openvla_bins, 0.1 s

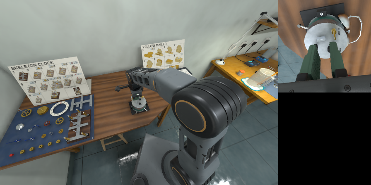R -25 27 619, -1 61 79, -30 -76 58, 20. Base. Head 17 52. Camera 643, 0 -61 -79

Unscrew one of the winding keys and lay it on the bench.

136 125 134 128 129 129 54 128 128 128 128 128
